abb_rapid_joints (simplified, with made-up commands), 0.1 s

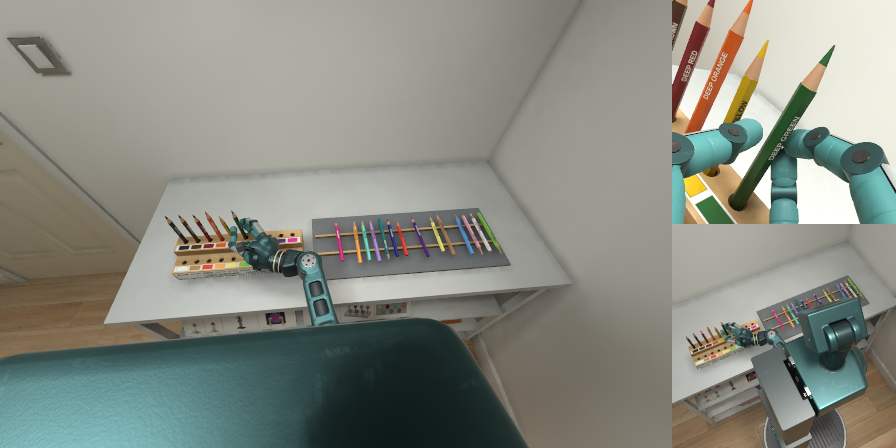R joints -102 20 71 91 -63 0, -193 552 128, -57 82 2, 82 57 0, 12, tips 0 -26 153, 7 4 152, -8 4 153. Torso joints 569. Base. Head 85 52. Camera 37 75 717, 5 61 -79, 100 -9 0
MoveAbsJ [-101.7,19.7,71.2,90.6,-62.9,-0.3], v10, fine, tool0;
g_MoveTo 12.2;
Set_thumb [0.0,-25.7,152.6];
Set_index [7.5,4.3,152.4];
Set_middle [-7.7,4.4,152.7];
Set_torso [569.2];
Set_base [0.0,0.0,0.0];
Set_head [85.0,51.9];

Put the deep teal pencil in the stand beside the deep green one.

MoveAbsJ [-101.2,18.2,73.8,90.1,-63.5,0.8], v150, fine, tool0;
g_MoveTo 11.2;
Set_thumb [0.0,-26.1,152.3];
Set_index [6.5,4.3,152.0];
Set_middle [-6.7,4.4,152.3];
Set_head [84.9,52.0];
